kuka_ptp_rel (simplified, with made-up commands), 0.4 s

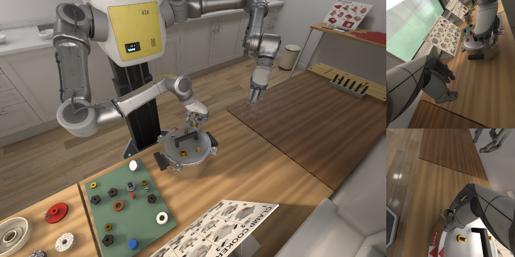R joints 55 32 -70 121 47 -77 37, 496 35 136, -11 -17 -98, 53 82 -21, 9, tips 17 33 123, 18 68 124, 7 49 68, -11 46 60. L joints 71 80 -82 119 89 -35 -2, 602 272 232, 0 0 -100, -57 82 0, 32, tips 15 -27 135, 26 -74 136, 7 -75 136, -11 -43 71. Torso joints 800. Base. Camera 956 -342 703, -55 44 -71, 61 79 2

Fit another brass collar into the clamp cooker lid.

R: GRIP(18.8)
R: SET_thumb({thumb_x -1.2, thumb_y -7.1, thumb_z -0.8})
R: SET_index({index_x -1.0, index_y 5.7, index_z 0.0})
R: SET_middle({middle_x 0.0, middle_y -1.0, middle_z 6.2})
R: SET_ring({ring_x 0.0, ring_y -1.2, ring_z 5.6})
L: GRIP(31.6)
